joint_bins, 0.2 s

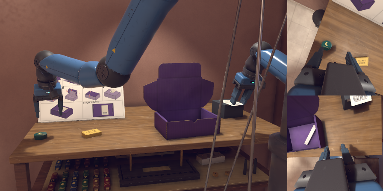R joints -2 -18 132 2 -91 2, 399 -194 142, 40 5 -91, 2 -100 -5, 39. L joints 40 28 71 10 -82 -32, 556 562 107, 34 5 -94, 14 -99 0, 75. Torso joints 831. Base. Camera -471 451 380, 94 -26 -21, -26 -96 0

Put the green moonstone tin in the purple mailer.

128 128 128 128 128 128 107 134 143 90 130 148 120 202 128 128 128 128
